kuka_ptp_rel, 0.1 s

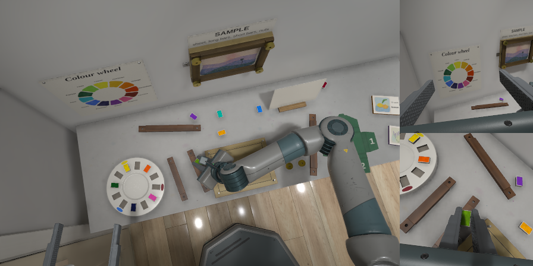R joints 68 33 -83 120 -137 81 66, 611 -66 885, 48 18 -86, 35 -94 0, 18. L joints 151 -8 136 139 111 94 -147, 565 264 1270, 81 -55 -21, -55 -84 6, 128. Torso joints 716. Base. Camera 465 19 2000, 20 -13 -97, -54 -84 0

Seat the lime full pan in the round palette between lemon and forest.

R: PTP_REL {A1 0.19, A2 -3.18, A3 0.12, A4 -3.06, A5 0.03, A6 0.21, A7 -0.29}
R: GRIP(13.5)
